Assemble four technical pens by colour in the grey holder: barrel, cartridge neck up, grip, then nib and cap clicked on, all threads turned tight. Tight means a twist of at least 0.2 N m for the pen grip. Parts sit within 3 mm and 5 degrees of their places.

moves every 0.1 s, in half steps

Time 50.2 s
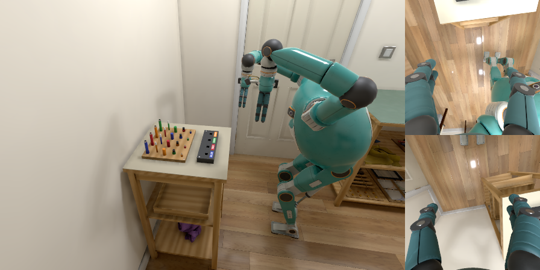C533 R562632547499600500469500405126t500425646i512574647m488574647e597586612 L560598446500600500531500595126t500575645i512426647m488426647e613560398

Rt500501500i500499500m500499500
R500492500t500509500i500491500m500491500
R500482500t500512500i500488500m500488500
R500480500t500511500i500489500m500489500
Rt500508499i500490499m500490499
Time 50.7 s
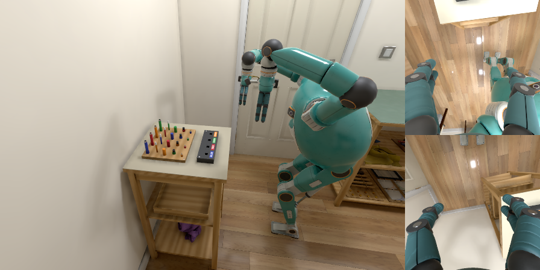C533 R562629547499600500469499405107t500437646i512561647m488561647e597585612 L560598446500600500532500595126t500575645i512426647m488426647e613560398

Rt500507500i500489500m500489500
Rt500506500i500489500m500489500
Rt500506500i500488500m500488500
R500498500t500507500i500489500m500489500 L500498500
R500484498t500508500i500489500m500489500e494508498 L502484500e481508485
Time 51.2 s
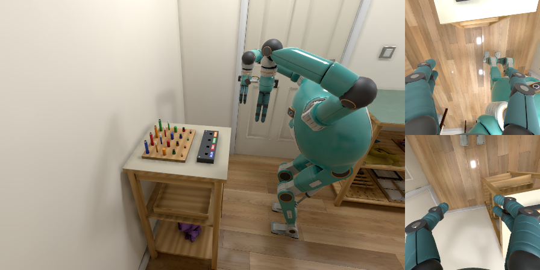C533 R562628547499600500469500405080t500447646i512544647m488544647e597584612 L560597446500600500531500595126t500575645i512426647m488426647e613560398

R502464498500500502500t500508500i500488500m500488500e494506494 L504466500500500502500e467506474
R502448498t500509500i500488500m500488500e498492490 L502452498e469490477
R502442500502500502500t500509500i500488500m500488500e503480488 L504444498500500502500e481472487
R502444500t500509500i500489500m500489500e507474486 L504444498e494460496
R502454500t500510500i500494500m500494500e511474486 L502454498e506452498
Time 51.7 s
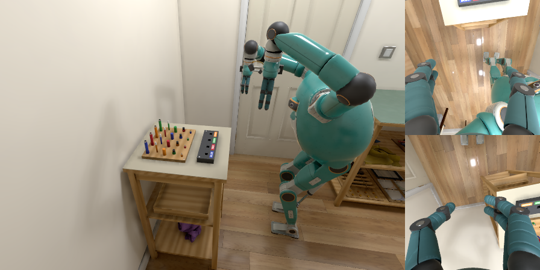C533 R563613547497600500469500405051t500460646i512528647m488528647e597581609 L562583445498600500532501595126t500575645i512426647m488426647e608556394

R500462500t500512500i500496500m500496500e513476487 L498462500e516442503
R498474500500500498500t500512500e515482487 L496470502e522434507
R498496502498500496500t500507498i500493498m500493498e515500489 L494488502500500498500e518442509
R498508502t500503500i500499500m500499500e506514494 L494504502500500496500e506472506
R498510502t500502500 L494508502e496496502
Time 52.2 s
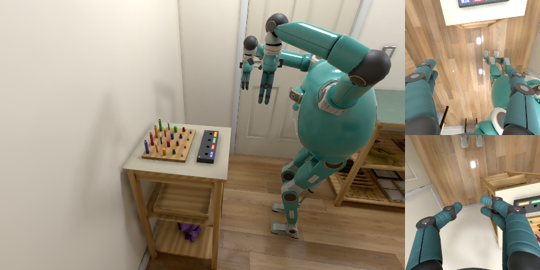C533 R563610547499600499469499405034t500472645i512523646m488523646e600578606 L560579446500600500532500595126t500575645i512426647m488426647e612541395

R498504500
hold
Ri500501500m500501500
R500498500
R494500502500500502500
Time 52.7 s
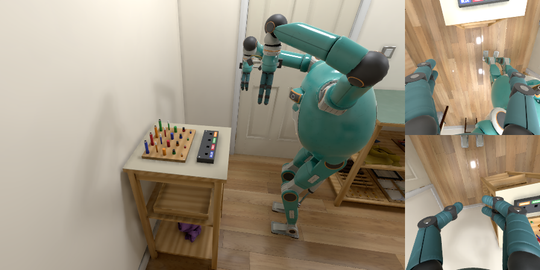C533 R562610547499600500469499405034t500474646i512525647m488525647e600579606 L560579446500600500532500595126t500575645i512426647m488426647e611542395

R488502503500502506500
R482504505499504512500
R474506507499506516500e506494510
R463506510499506520500e507492512
R453506514501506526500e509492516
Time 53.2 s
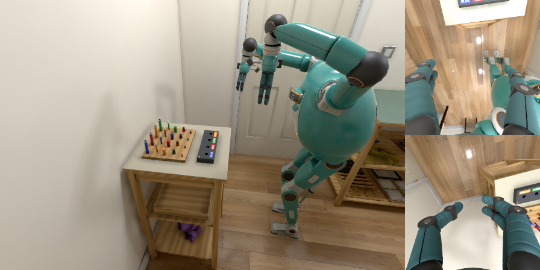C533 R554611549485599500465494407034t500474646i512525647m488525647e601579608 L560579446500600500532500595126t500575645i512426647m488426647e611542395

R447506516501506530500e511492519
R441504519500506534500e513492521
R437496525500504538500e517490525
R431494529502502542500e521492529
R429488531502498546500e523492529
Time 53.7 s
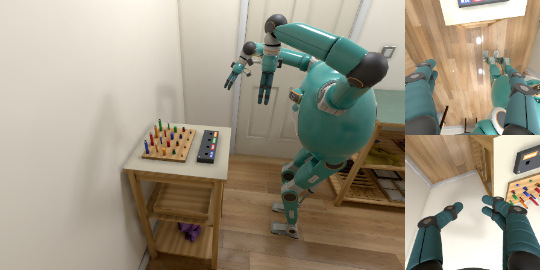C533 R537611555453588502465483408034t500474646i512525647m488525647e605577614 L560579446500600500532500595126t500575645i512426647m488426647e611543395

R428480533504494550500e525490531
R432476533508490552500e527490533
R439470531510486552500e529490533
R447460526512480553500e532488536
R459460520514472551500e536488536
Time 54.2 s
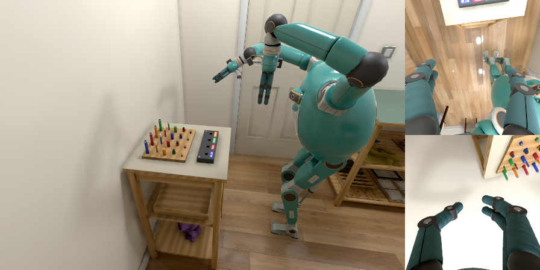C533 R519602563418557498488479403034t500474646i512525647m488525647e612574622 L560579446500600500532500595126t500575645i512426647m488426647e611543395

R473464511518466549500e538490538
R488462501518460547500e540490536
R501468486514458541500e539494532
R509460472506456538500e535494526
R518460459499454532500e527498521
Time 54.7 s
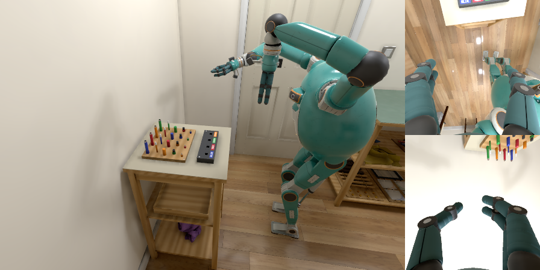C533 R518591559408523469530494405034t500474646i512525647m488525647e622571631 L560579446500600500532500595126t500575645i512426647m488426647e611542395

R526464455495452524500e523502519
R532464457493452518500e523500517
R536462468491454514500e523498515
R533472481490458504500e519504515
R530482497490462494500e517506513
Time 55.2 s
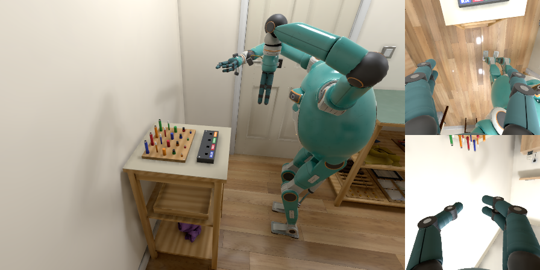C533 R527582550426510433566492426034t500474646i512525647m488525647e628571635 L560579446500600500532500595126t500575645i512426647m488426647e611543395

R532494509495464486500e517506513 L500500500
R535512522503468478500e521502513
R535534534509474470500e518504511
R534544548518482465500e520502511
R533560560522488459500e518504511
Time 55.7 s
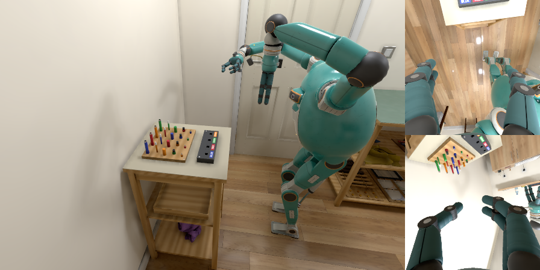C533 R537590558449532420578478441034t500474646i512525647m488525647e633572638 L560579446500600500532500595126t500575645i512426647m488426647e611542395

R531564573526496455500e516500509
R530564587530504453500e518500509
R532564600532512451500e520500509
R533564610532520451500e514500507
R535556614534526454500e514498507
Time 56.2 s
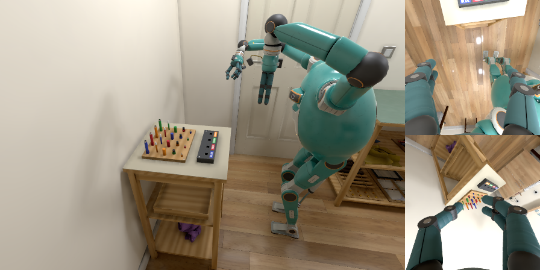C533 R546608585464571439558466426034t500474646i512525647m488525647e638572641 L560579446500600500532500595126t500575645i512426647m488426647e611543395

R537548616534530456500e516500507
R539542616532534457500e510498504
R541530614530536459500e512500505
R543526608530538463500e510500504
R541518600530538467500e508498502
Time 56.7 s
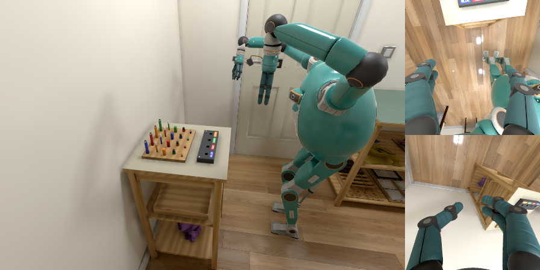C533 R557619616480594472518475405034t500474646i512525647m488525647e642573642 L560579446500600500532500595126t500575645i512426647m488426647e611543395

R540508590525536471500e510500502
R540504582523534475500e508500502
R539506572521532479500e506498502
R533500560519528483500e506498502
R530498547515522485500e506502502
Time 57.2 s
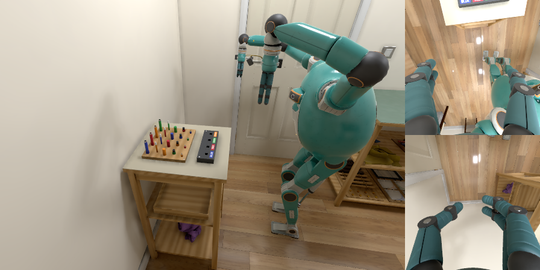C533 R568620636495600494485493401034t500474646i512525647m488525647e644572643 L560579446500600500532500595126t500575645i512426647m488426647e611542395

R524498537513518489500
R517496527508514492500
R509498516506508494500
hold
hold
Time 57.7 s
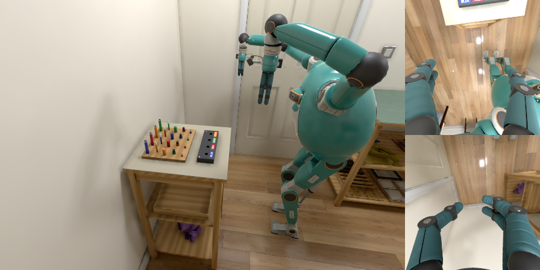C533 R571619642500600500476500403034t500474646i512525647m488525647e645572643 L560579446500600500532500595126t500575645i512426647m488426647e611543395

hold
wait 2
B501502502
B503505504
R500500498 B505509507
B507512509
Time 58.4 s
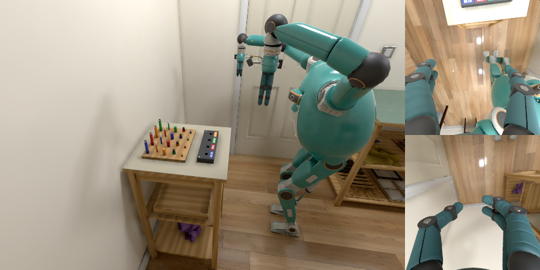C533 R567619638500600500478500402034t500474646i512525647m488525647e641572641 L559579443500600500530500595126t500575645i512426647m488426647e610543393

B508515511
B510518514
B511520516
B513523518
B514526520
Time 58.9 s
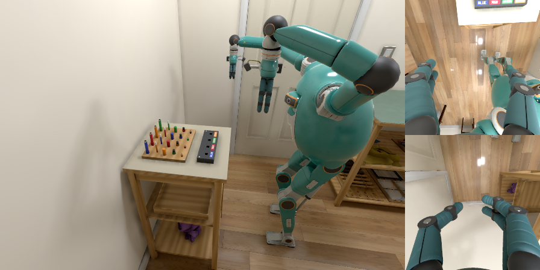C533 R551619624500600500484500401034t500474646i512525647m488525647e626572632 L554579428500600500525500597126t500575645i512426647m488426647e608543383

B515529522
B516531525
B518533526
B519534527
B519536528
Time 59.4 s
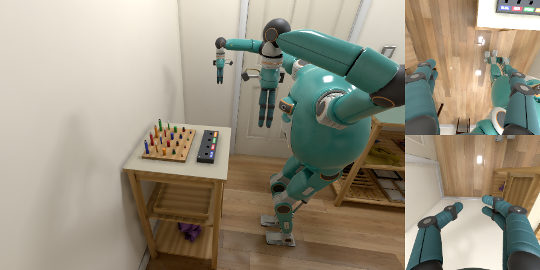C533 R526619598500600500493500400034t500474646i512525647m488525647e601572615 L548579404500600500515500599126t500575645i512426647m488426647e606543364

B520537529
B520539530
B521540530
B521541531
B521540532
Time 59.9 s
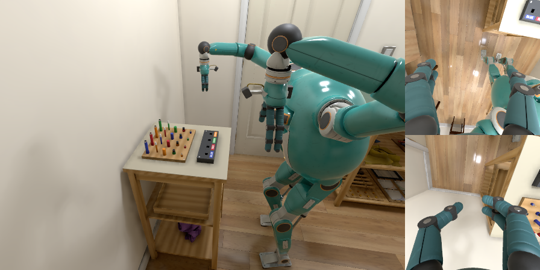C533 R500619565500600500505500400034t500474646i512525647m488525647e573572590 L544579374500600500504500600126t500575645i512426647m488426647e606543342

B521540532
B521540531
B521539530
B521538530
B520537529
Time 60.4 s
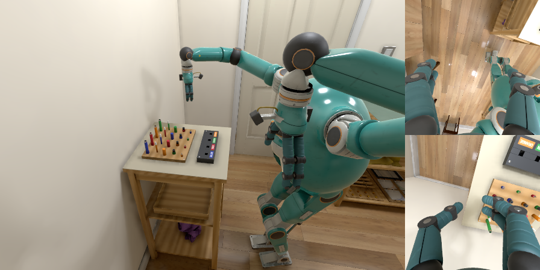C533 R477619528500600500516500401034t500474646i512525647m488525647e547572561 L543579344500600500492500600126t500575645i512426647m488426647e609543319

B519537528
B518535527
B518533526
B517530524
B515528522
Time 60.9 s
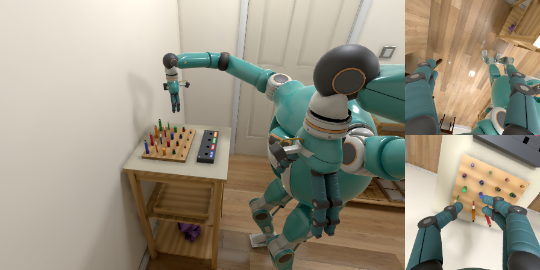C533 R462619496500600501526500403034t500474646i512525647m488525647e527572535 L545579319500600500483500599126t500575645i512426647m488426647e614543300

B514526520
B513524519
B511521516
B510518514
B508514511
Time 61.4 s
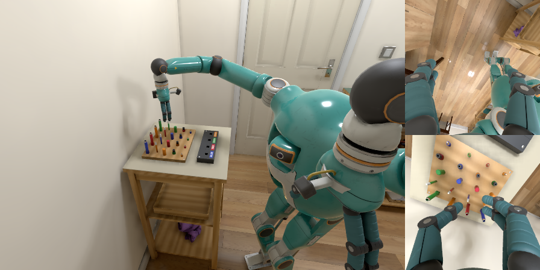C533 R454619474500600501532500405034t500474646i512525647m488525647e516572516 L548579302500600500477500597126t500575645i512426647m488426647e618543287

B506511509
B505509507
B503506505
hold
hold
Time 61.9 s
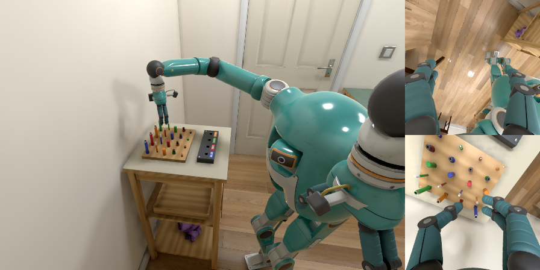C533 R451619467500600501533500406034t500474646i512525647m488525647e512572509 L549579298500600500475500597126t500575645i512426647m488426647e619543283

hold
hold
hold
hold
hold
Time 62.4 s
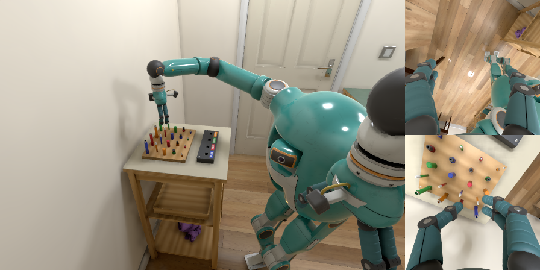C533 R452619468500600500533500406034t500474646i512525647m488525647e512572509 L549579298500600500475500597126t500575645i512426647m488426647e619543283

hold
R492494496
R478490491
R459502480
R441518473500498500500
